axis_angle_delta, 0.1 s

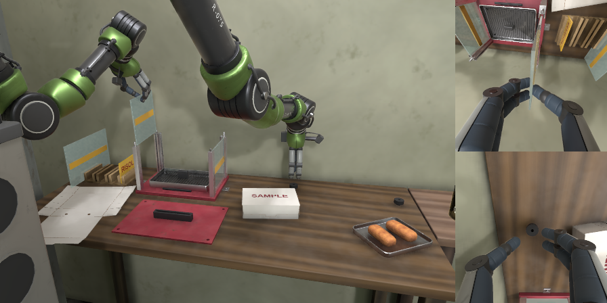R 687 -392 63, 0 0 -100, -99 -11 0, 34, tips 0 -26 145, 12 25 146, -12 25 147. L 623 99 310, 50 -11 -86, 5 99 -10, 0, tips 0 8 144, 12 -7 146, -12 -7 146. Base. Camera -353 -436 488, 92 24 -33, 24 -97 -2

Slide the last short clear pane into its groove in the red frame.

right gripper: 3.4; thumb: 0.0 0.0 0.0; index: 0.0 0.0 0.0; middle: 0.0 0.0 -0.1
left position: -0.1 0.0 -0.5; thumb: 0.0 -2.8 -1.7; index: 0.0 2.5 -1.5; middle: 0.0 2.4 -1.4
base: 0.0 0.0 0.0
